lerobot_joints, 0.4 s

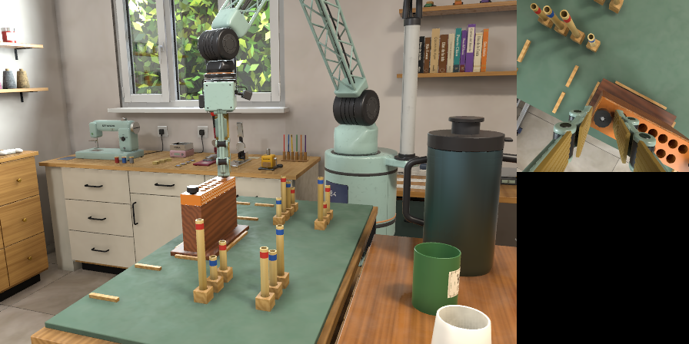R joints -13 31 107 0 42 -133, 729 159 206, 0 0 -100, 57 82 0, 38. Torso joints 175. Base. Camera 1356 1271 453, -54 -81 -20, -83 56 -3
{"j1.pos": -12.8, "j2.pos": 30.6, "j3.pos": 107.4, "j4.pos": 0.0, "j5.pos": 42.1, "j6.pos": -132.5, "grip.pos": 22, "t1.pos": 175.4, "forward.pos": 0.0, "left.pos": 0.0, "turn_left.pos": 0.0}

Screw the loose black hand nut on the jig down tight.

{"j1.pos": -12.8, "j2.pos": 30.7, "j3.pos": 107.4, "j4.pos": 0.0, "j5.pos": 42.1, "j6.pos": -132.6, "grip.pos": 10, "t1.pos": 175.4, "forward.pos": -0.1, "left.pos": 0.2, "turn_left.pos": 0.0}
